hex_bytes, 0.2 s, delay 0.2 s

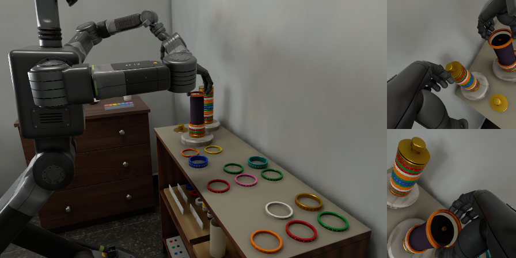R 13 250 1168, 0 100 0, 88 0 47, 64, tips 15 7 124, 21 87 125, 4 85 125, -13 80 122, -28 82 109. L -103 144 1360, 0 100 0, -98 0 18, 67, tips 15 -6 124, 21 -88 125, 4 -88 125, -13 -88 121, -27 -90 108. Base. Camera 475, 0 34 94, 100 1 0

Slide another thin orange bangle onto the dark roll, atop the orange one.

7E77FB8808089847FE7E08008008008008008008008008008008008008008008008008008008008008004CC800800800800800800800800800800800800800800800800800800
